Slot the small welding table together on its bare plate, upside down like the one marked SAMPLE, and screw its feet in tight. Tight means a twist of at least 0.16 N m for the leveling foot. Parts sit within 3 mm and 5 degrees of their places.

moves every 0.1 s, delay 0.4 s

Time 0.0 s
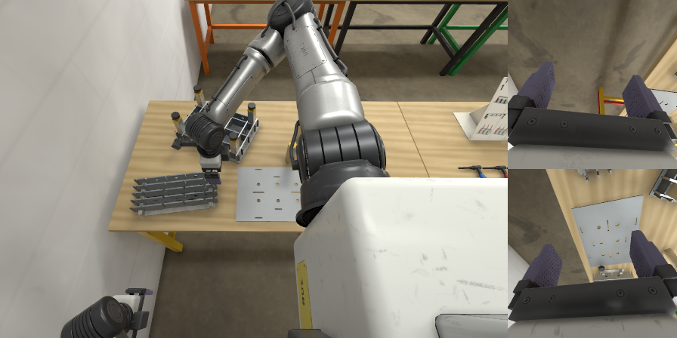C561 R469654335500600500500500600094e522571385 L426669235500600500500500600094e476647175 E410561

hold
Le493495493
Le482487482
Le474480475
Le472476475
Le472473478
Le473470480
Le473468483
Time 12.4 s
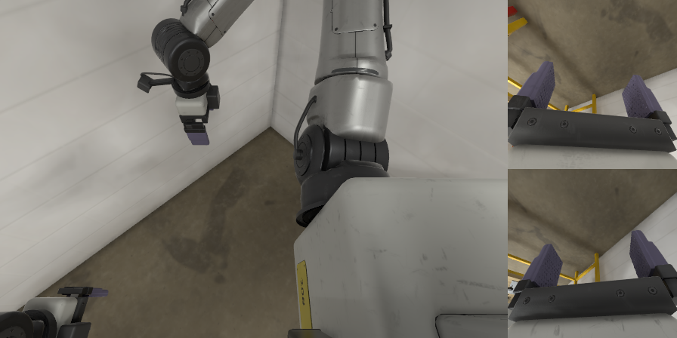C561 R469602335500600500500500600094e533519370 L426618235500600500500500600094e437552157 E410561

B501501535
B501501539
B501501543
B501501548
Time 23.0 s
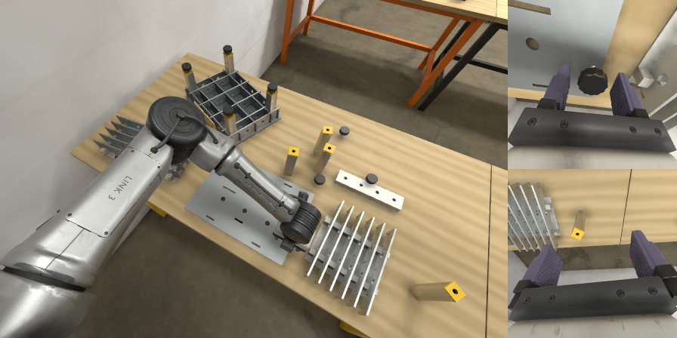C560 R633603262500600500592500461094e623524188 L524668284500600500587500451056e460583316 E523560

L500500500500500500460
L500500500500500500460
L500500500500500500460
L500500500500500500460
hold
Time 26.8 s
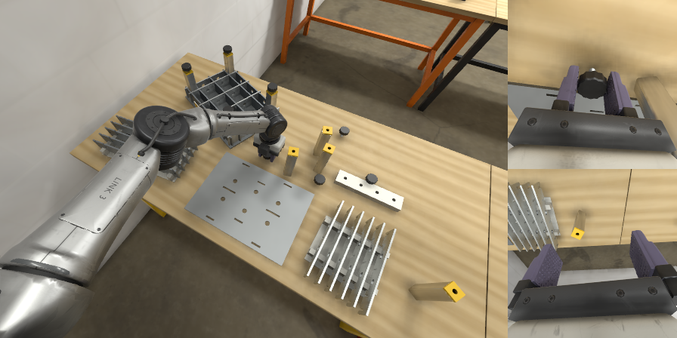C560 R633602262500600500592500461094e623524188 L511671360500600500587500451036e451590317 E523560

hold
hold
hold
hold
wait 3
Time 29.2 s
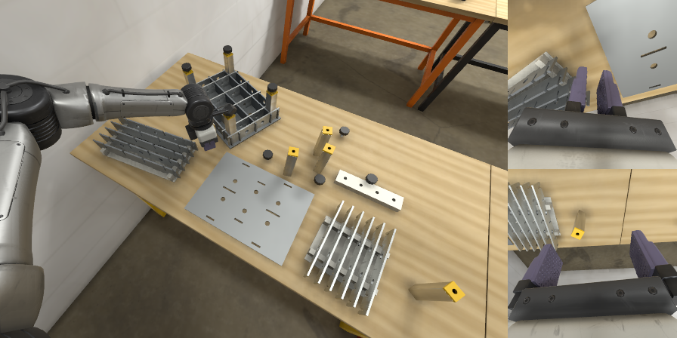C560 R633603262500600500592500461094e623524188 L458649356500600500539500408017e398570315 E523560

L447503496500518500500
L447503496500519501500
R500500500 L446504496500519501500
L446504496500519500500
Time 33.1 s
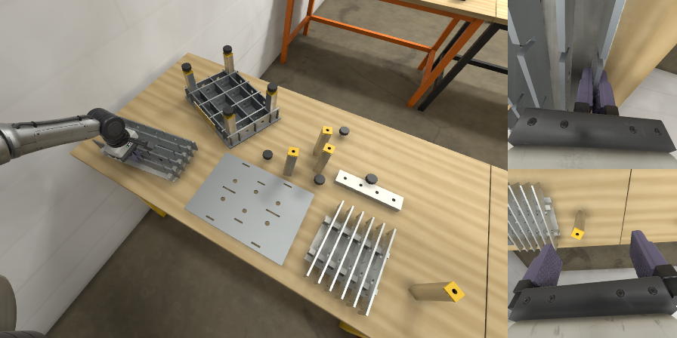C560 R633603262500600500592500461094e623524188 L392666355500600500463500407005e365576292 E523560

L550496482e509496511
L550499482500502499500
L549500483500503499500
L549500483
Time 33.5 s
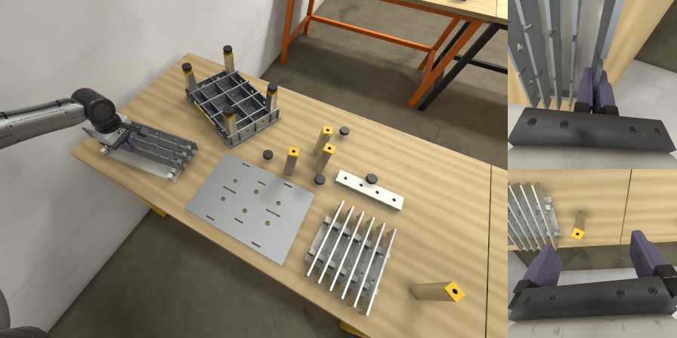C560 R633603262500600500592500461094e623524188 L397649353500600500463500407005e361571287 E523560

L550499483500502499500
L549500482499502500500e523499521
L549500482499503500500e527497523
L549500483e529498522
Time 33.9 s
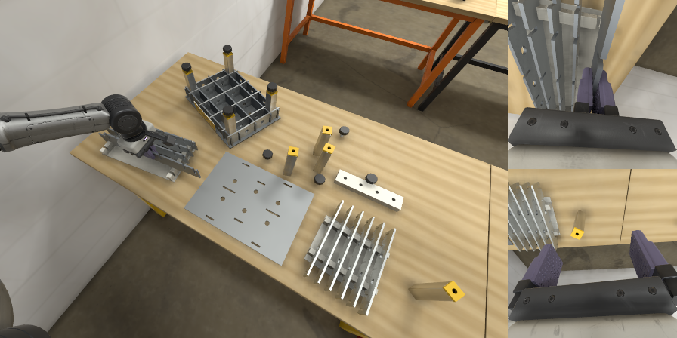C560 R633602262500600500592500461094e623524188 L419649345500600501460500408005e365570293 E523560

L549500483500502499500e531500521
L549500482500502500500e534501521
L549499483500503500500e537500521
L549500483e538503519
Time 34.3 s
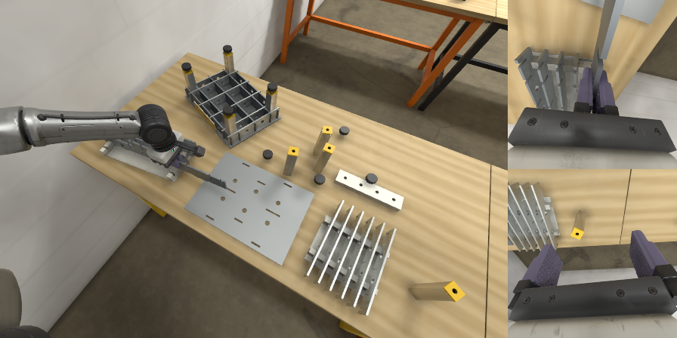C560 R633602262500600500592500461094e623524188 L440650337499600500457500410005e375570302 E523560

L548501483500502499500e539504517
L548501482500502499500e543503516
L549500483500502499500e544504514
L548501483500502500500e546505512
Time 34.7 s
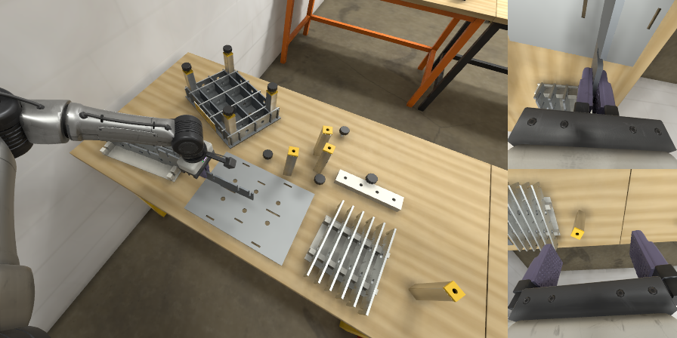C560 R633602262500600500592500461094e623524188 L461650330499600500455500411005e390570311 E523560

L540501485500502500500e538505508
L529500489e528502505
L515499495
L504499499500501500500
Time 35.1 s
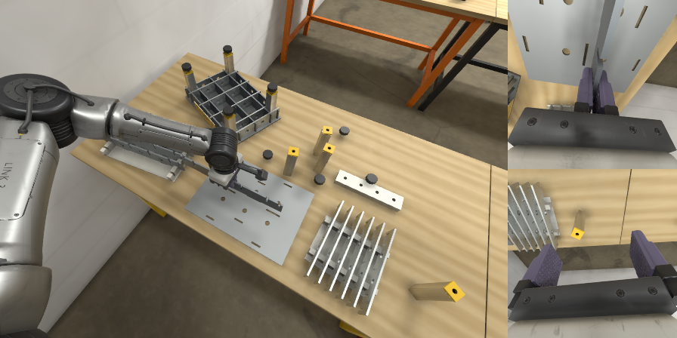C560 R633603262500600500592500461094e623524188 L482652322500600500453500412005e408572318 E523560

hold
hold
hold
L499513500
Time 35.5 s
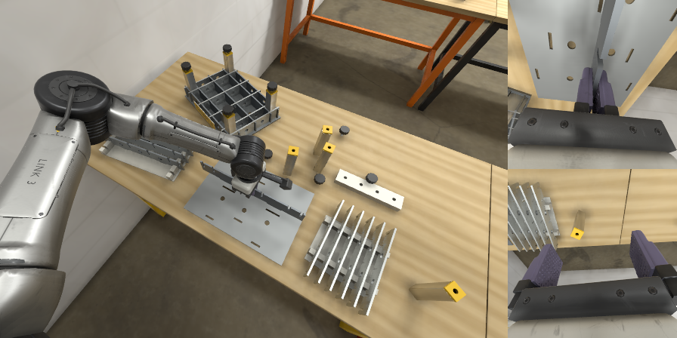C560 R633602262500600500592500461094e622524188 L496652317500600500451500413005e421573321 E523560

L498528500
L499530499
L500521500
L500513501
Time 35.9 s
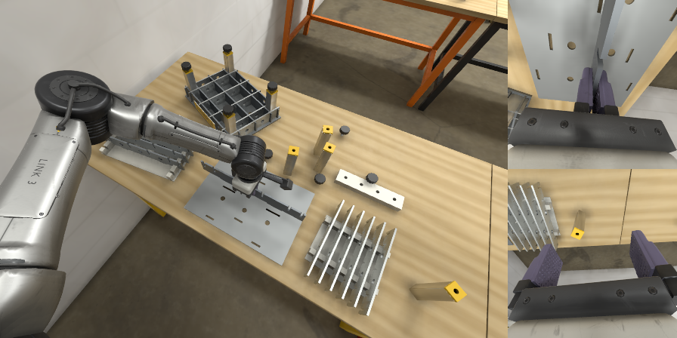C560 R633601262500600500592500461094e622524188 L496652317500600500450500413005e421573321 E523560

L499509501
L500505501
L500503501
hold
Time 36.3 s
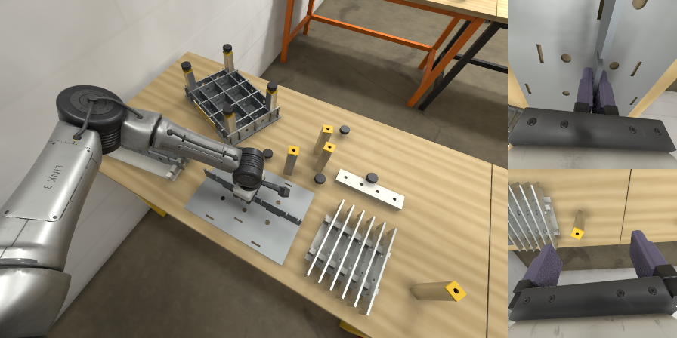C560 R633602262500600500592500461094e622524188 L495664317500600500451500413005e423580320 E523560

L500500501
L501500501
L501500503
L502500504
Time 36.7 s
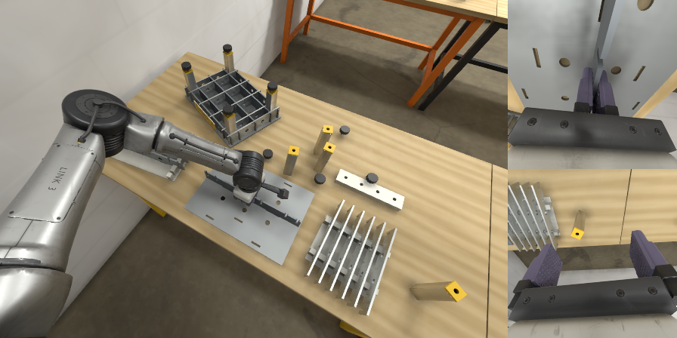C560 R633602262500600500592500461094e622524188 L495667317500600500450500413005e423582320 E523560

L502500503
L501499502
L501499502
L500500501
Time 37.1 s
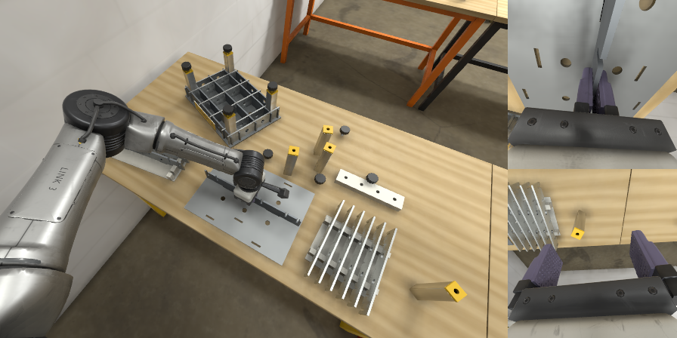C560 R633602262500600500592500461094e622524188 L495667318500600500451500413005e423582320 E523560

L500501500
hold
Le502498500
hold
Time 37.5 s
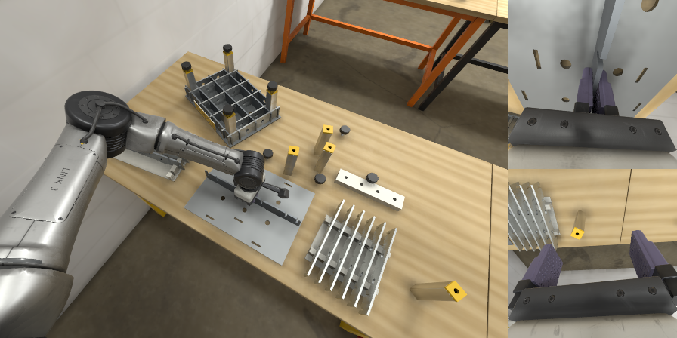C560 R633602262500600500592500461094e623524188 L495668318500600500451499413005e424583320 E523560

hold
L500502500500500500514
L500502500500500500513
hold
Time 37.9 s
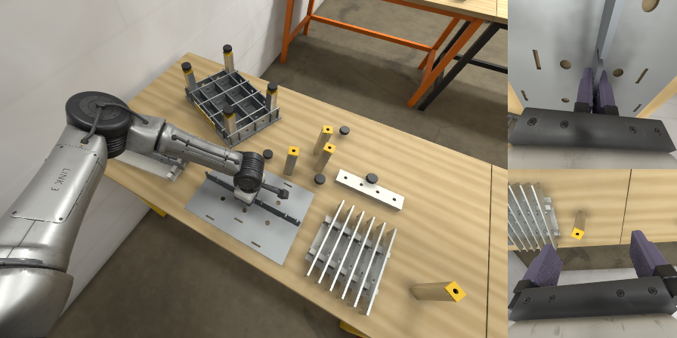C560 R633602262500600500592500461094e623524188 L495669317500600500451500413005e424584320 E523560

hold
hold
hold
hold
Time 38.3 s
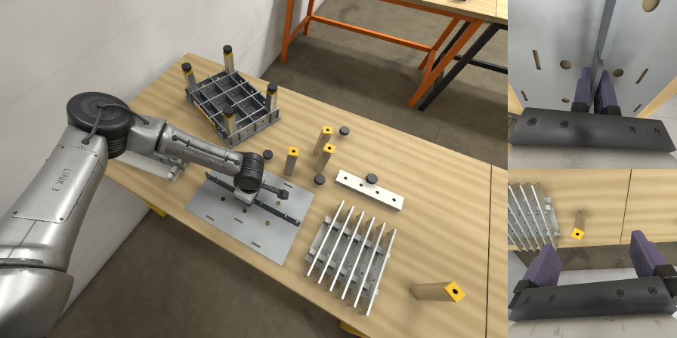C560 R633602262500600500592500461094e623524188 L495670317500600500451500413014e424584320 E523560

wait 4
L498483501
L494468503
L480466509
L465475515500499500500e463481495
L455486518500498500500e459484492
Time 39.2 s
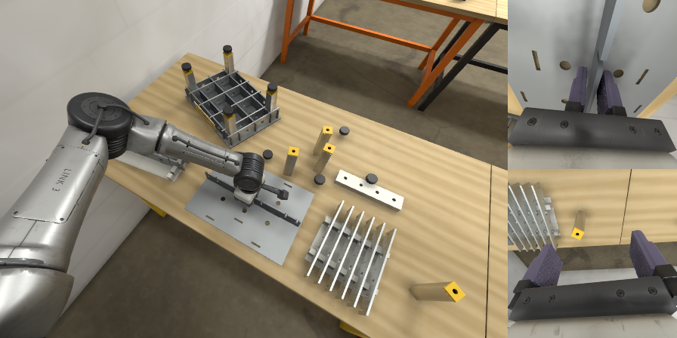C560 R633602262500600500592500461094e623524188 L495670317500600500451500413018e424584320 E523560

L451495520500498500500
L451499520500498500500
L451498520500498500500
L450498521500498501500
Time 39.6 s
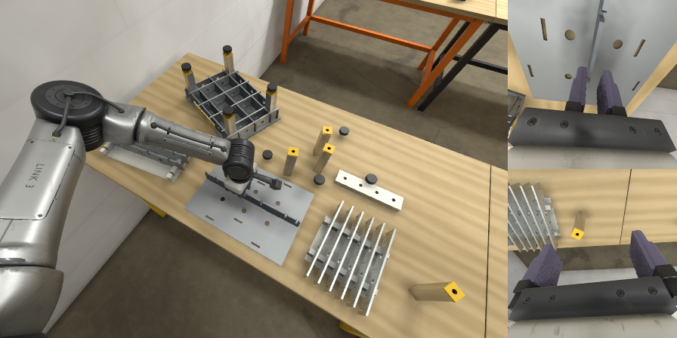C560 R633603262500600500592500461094e623524188 L487657321500600500451500413018e413576319 E523560

L450498521500498501500e466494483
L451499521
L451499521500498500500
L451498521500498500500
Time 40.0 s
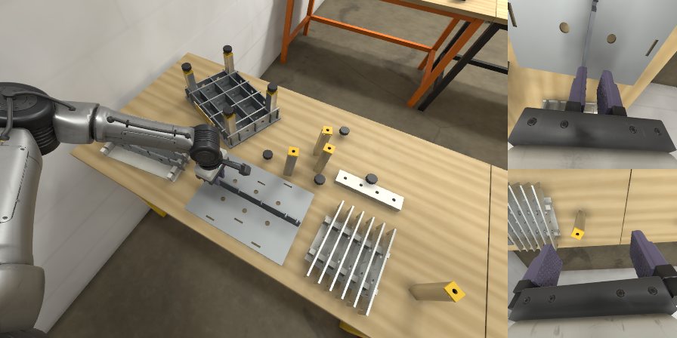C560 R633603262500600500592500461094e623524188 L466656330501600500454501411018e394573313 E523560

L451498520500498500500
L451498521500498500500
L451498521e482498485
L451498521500498501500e485496487
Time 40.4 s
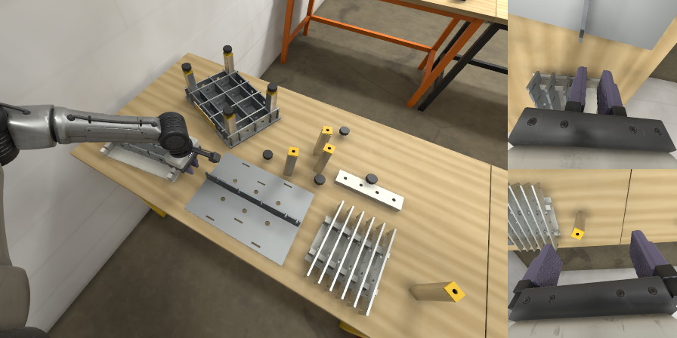C560 R633602262500600500592500461094e623524188 L445655339500600500456500410018e380572305 E523560

L451498521
L450499520500498500500
L452498520500498500500
L460498517
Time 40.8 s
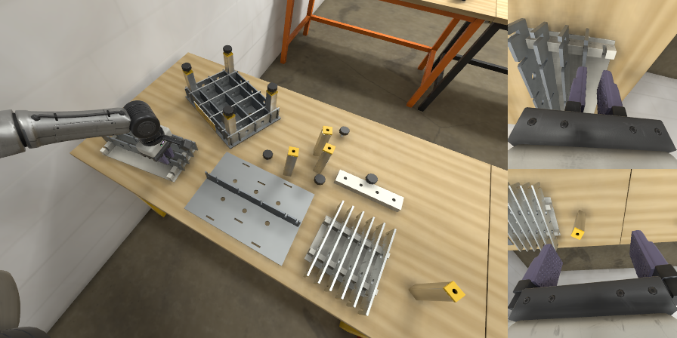C560 R633603262500600500592500461094e623524188 L423654348500600500459500409018e370572297 E523560

L471499513501499500500
L484500506
L495500502
hold
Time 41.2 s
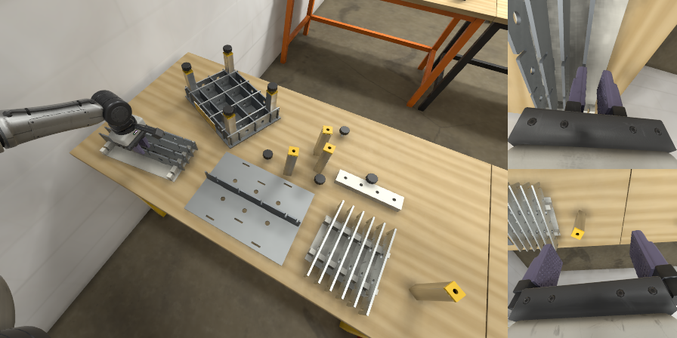C560 R633602262500600500592500461094e623524188 L402653357500600500461500408018e365572293 E523560

hold
hold
hold
L502511505
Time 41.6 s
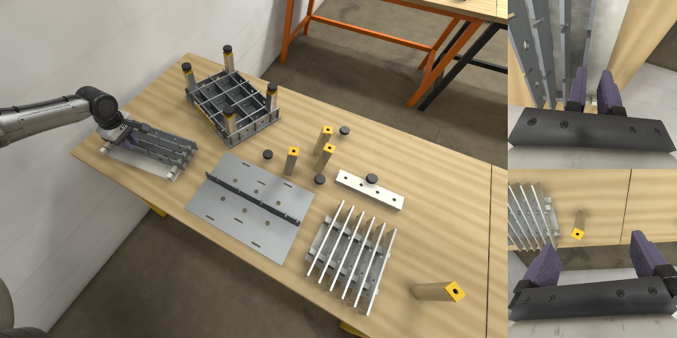C560 R633602262500600500592500461094e623524188 L394653360501600500462500407018e364572292 E523560

L504523509e515504515
L504527507e515506514
L502523503
L499519499
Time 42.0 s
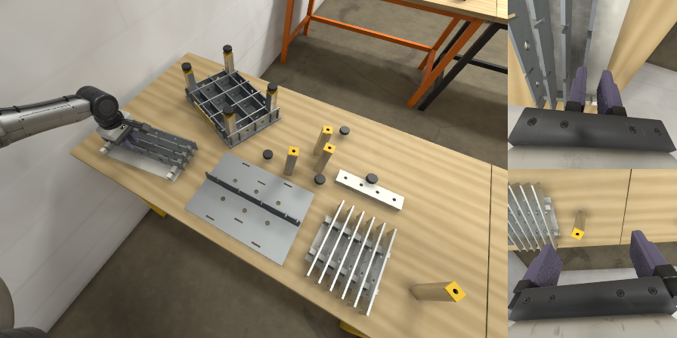C560 R633602262500600500592500461094e623524188 L394653360500600501462501407018e364572292 E523560

L499513499
L500509500
L501507500
L500504500
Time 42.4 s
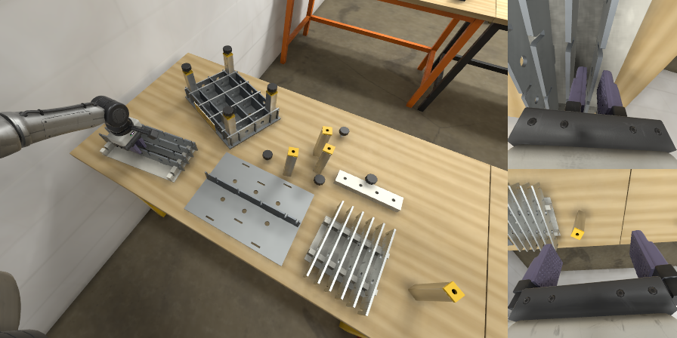C560 R633603262500600500592500461094e623524188 L395664363500600500462500407018e370575297 E523560

hold
hold
L500500500500500500482
hold
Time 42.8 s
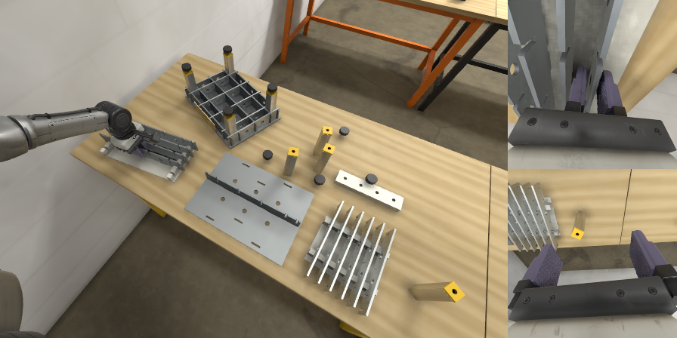C560 R633603262500600500592500461094e623524188 L395668362500600500462500407018e371577298 E523560

hold
hold
hold
hold
hold
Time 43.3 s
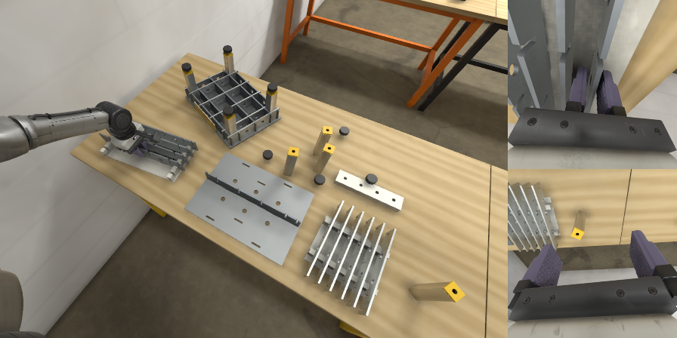C560 R633603262500600500592500461094e623524188 L395668363500600500462500407013e371578298 E523560

hold
L500483500
L500466500
L503453498
L509451494
L523466483
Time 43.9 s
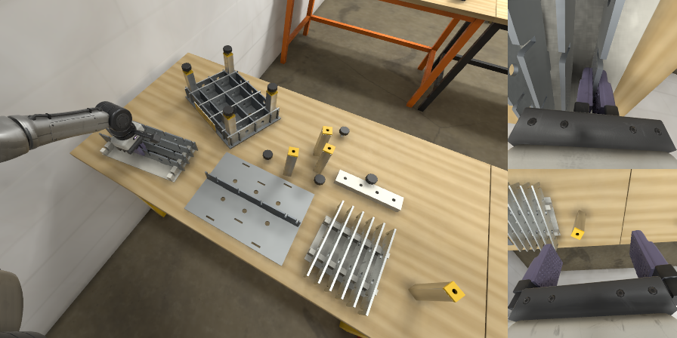C560 R633603262500600500592500461094e623524188 L395668363500600500462500407005e371578298 E523560

L535485473499501500500e493492494
L541497467499502500500e498495499
L542499468500503499500e500498500
L541500468e502500503
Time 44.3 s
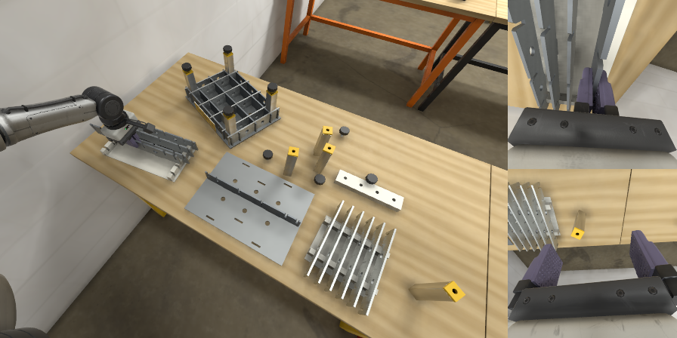C560 R633603262500600500592500461094e623524188 L397652361500600501462500407005e366572293 E523560

L541501467500502499500e506500506
L542501467500502500500
L542500467499502500500
L542500467499502499500
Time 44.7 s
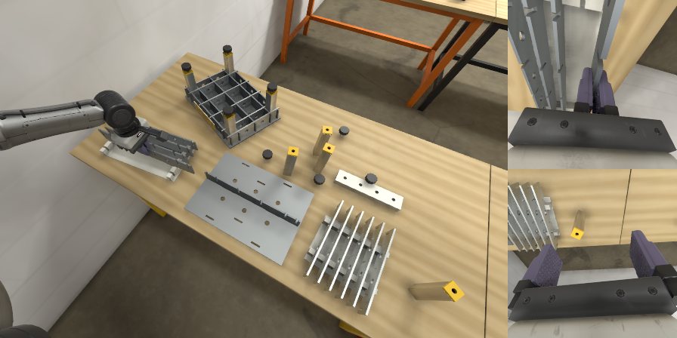C560 R633602262500600500592500461094e623524188 L413649348500600500460500408005e364570291 E523560

L541500467500502499500
L540501467500503500500e520499518
L541501468e527500521
L541500468499502499500e529501521
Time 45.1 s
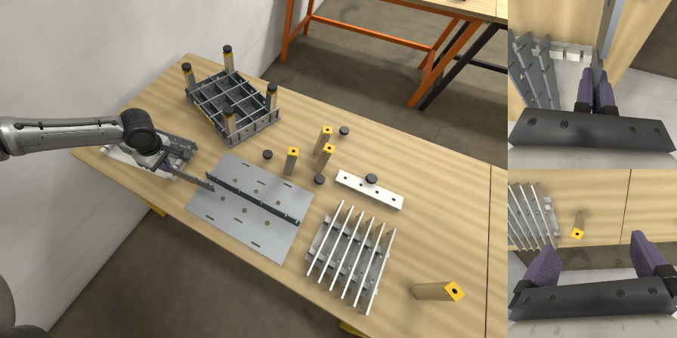C560 R633602262500600500592500461094e623524188 L431650334499600500458500409005e367570295 E523560

L541500467499502499500
L541501467500502500500
L541501467500502500500
L541500467500503499500
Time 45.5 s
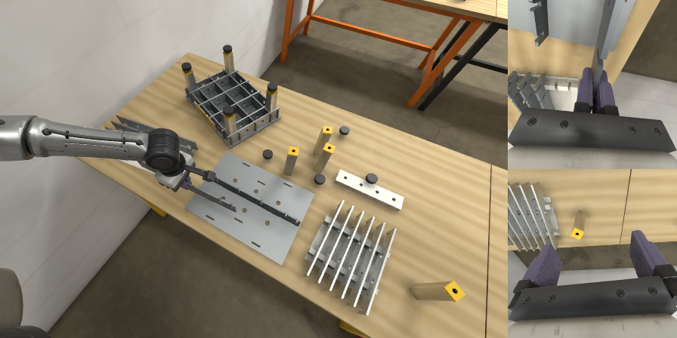C560 R633602262500600500592500461094e623524188 L448651319499600501456500410005e376571303 E523560

L539500468e544505518
L532500473499502500500
L524499481
L513499490
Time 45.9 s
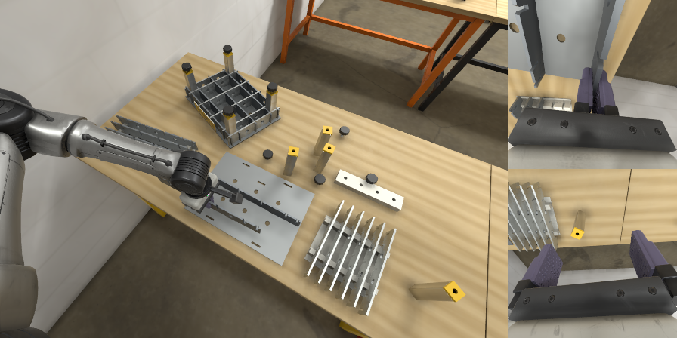C560 R633602262500600500592500461094e623524188 L466652305499600500454500411005e392573312 E523560

hold
hold
hold
hold
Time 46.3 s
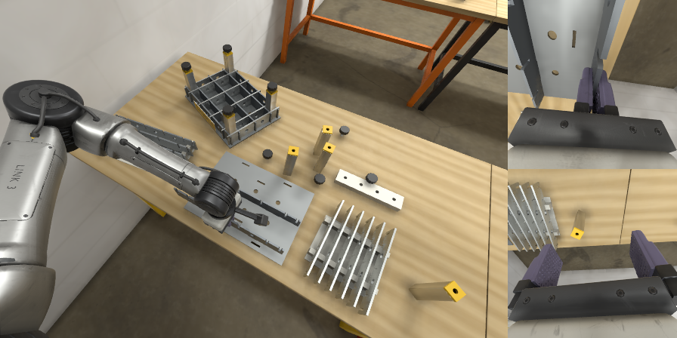C560 R633602262500600500592500461094e622524188 L480652293500600500451500413005e408575318 E523560

hold
L500513499
L499528499500501500500
L499530498
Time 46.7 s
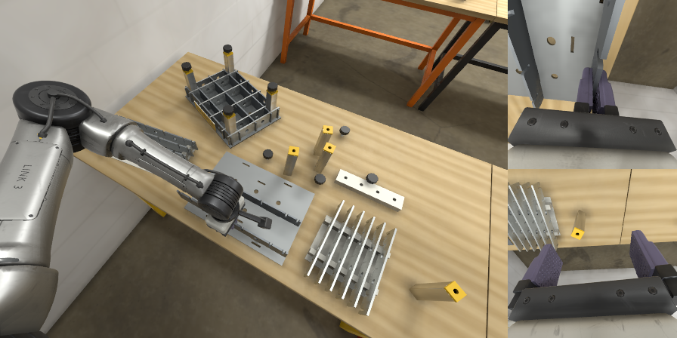C560 R633602262500600500592500461094e623524188 L481652292500600500451500413005e410576318 E523560

L499521499
L500513501
L500509501
L500506500
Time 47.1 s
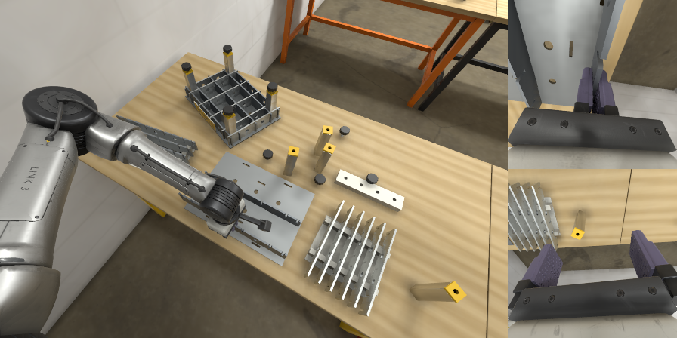C560 R633602262500600500592500461094e623524188 L481659292500600500451500413005e411580318 E523560

L500503500
L500500501
L500500501
L500500502
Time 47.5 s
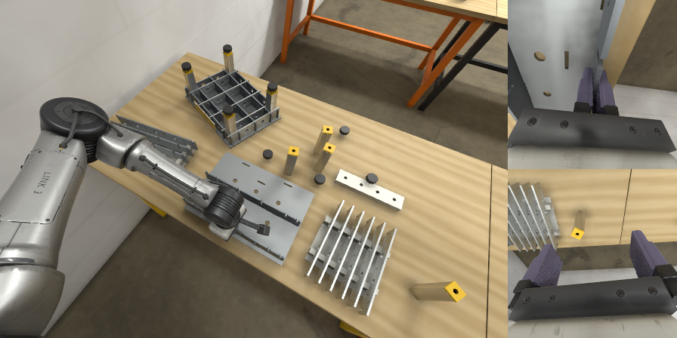C560 R633602262500600500592500461094e623524188 L481666292500600500450500413005e412585318 E523560

L501500503
L502500504
L502500504
L501500502
L501499501
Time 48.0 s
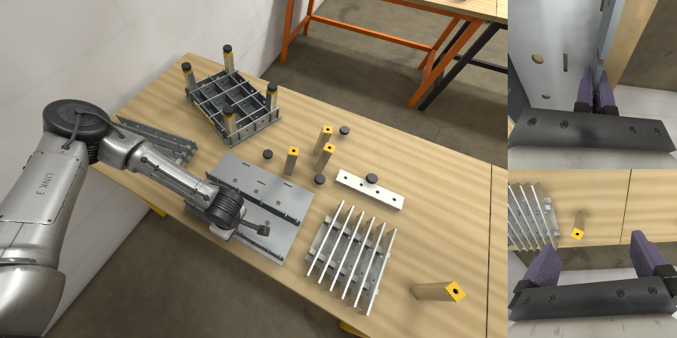C560 R633602262500600500592500461094e623524188 L481667292500600499450499413005e412586318 E523560

L500500500
L500501500
hold
hold
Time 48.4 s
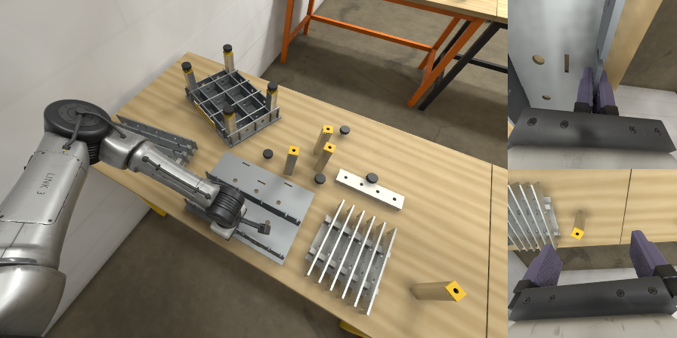C560 R633602262500600500592500461094e623524188 L481668293499600499451499413005e412586318 E523560

L500502500500500500514
L500502500500500500513
hold
hold
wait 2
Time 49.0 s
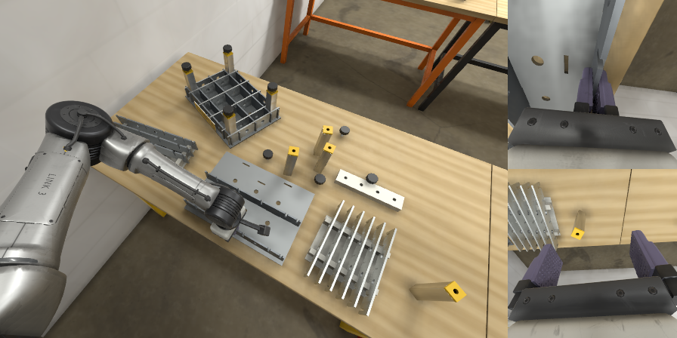C560 R633602262500600500592500461094e623524188 L481669292500600500451499413005e413587318 E523560

hold
hold
L500482501
L497466503e491475502
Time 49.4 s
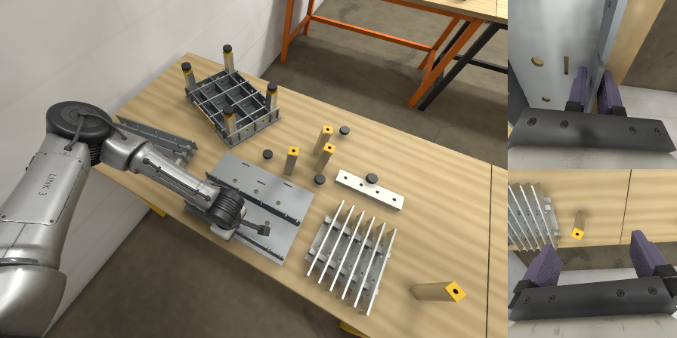C560 R633602262500600500592500461094e623524188 L481669292500600500451499413018e413587317 E523560

L486463513
L474471524500499500500
L464483531500498500500
L459493535500498500500
L458499537500498500500
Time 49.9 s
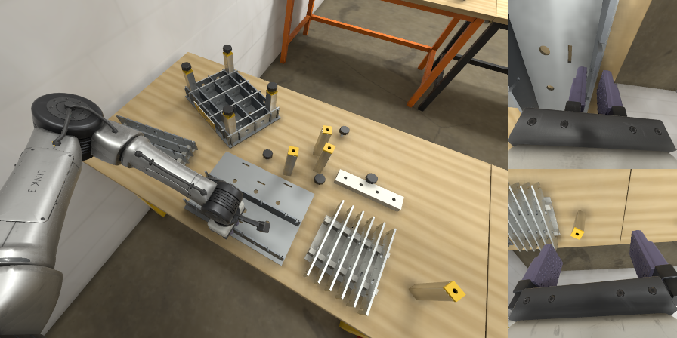C560 R633602262500600500592500461094e623524188 L480661293500600500450500413018e411583318 E523560

L459499537500498500500e462491480
L459499537500498500500e468491481
L458499537
L458499537501498500500
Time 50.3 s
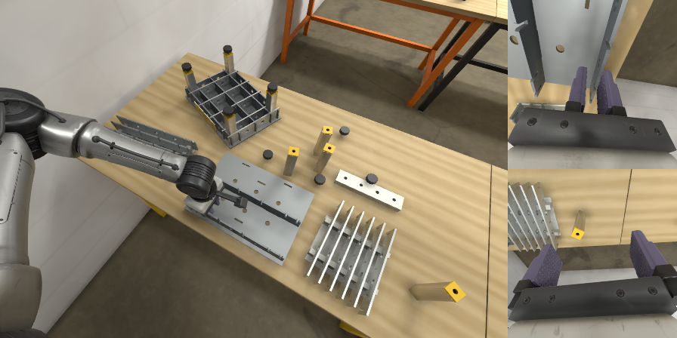C560 R633602262500600500592500461094e623524188 L465654307500600500453500412018e393574312 E523560

L458499537501497501500
L459499537500498501500
L459499537500498500500
L458499537e490498491
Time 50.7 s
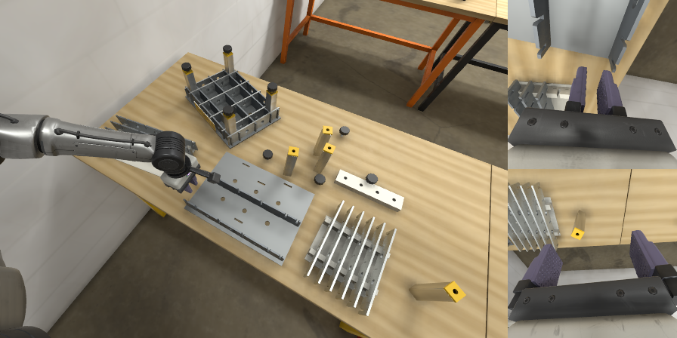C560 R633602262500600500592500461094e623524188 L447654323500600500455500411018e378571304 E523560

L458499537500498500500e494496495
L459499538
L459499537501498501500
L458499536501498501500
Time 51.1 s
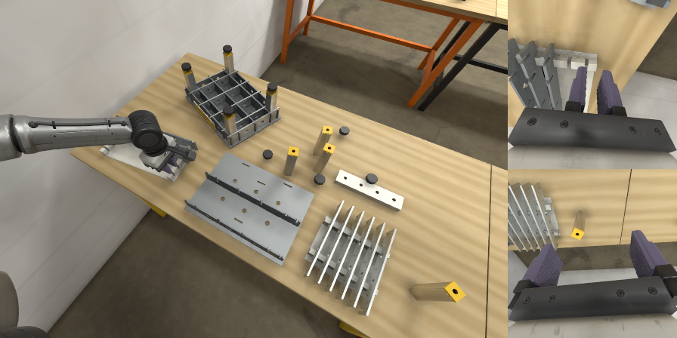C560 R633602262500600500592500461094e623524188 L429653339500600500458500409018e369571297 E523560

L460499536500498500500
L467499530500498500500
L476499522
L487500512
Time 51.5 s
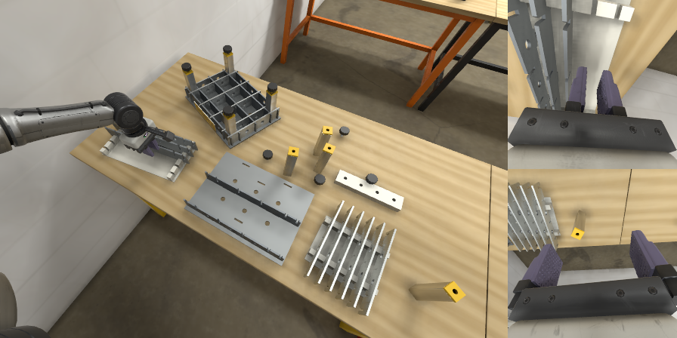C560 R633602262500600500592500461094e623524188 L413653353500600500460500408018e368571295 E523560

hold
hold
hold
hold
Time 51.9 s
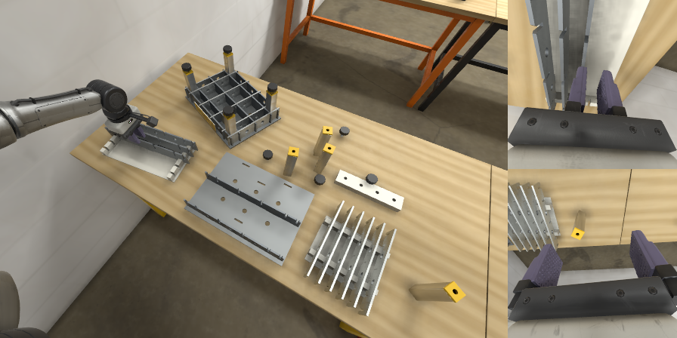C560 R633602262500600500592500461094e623524188 L397653367500600500462500407018e370573297 E523560

L502511505e509501508
L504523510
L504526508
L501524502
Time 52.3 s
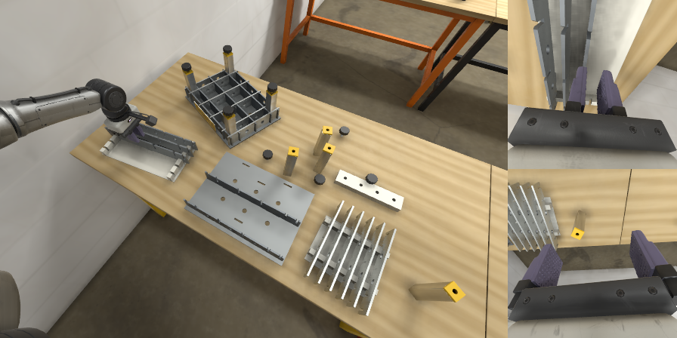C560 R633602262500600500592500461094e623524188 L397653367500600500462500407018e370573298 E523560

L499518499
L499513500
L500509501
L500507500
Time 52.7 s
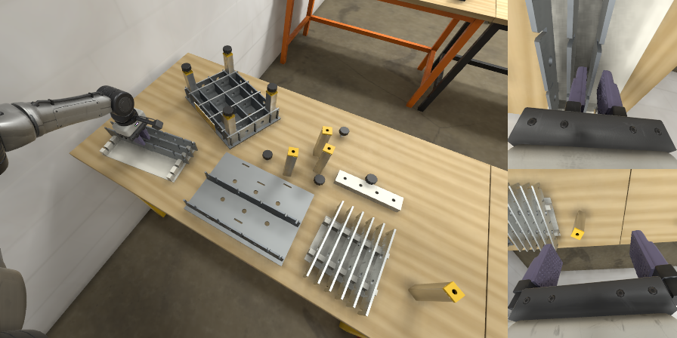C560 R633602262500600500592500461094e622524188 L398662370500600500462500407018e375576302 E523560

L500504499
hold
hold
L500500501500500500482
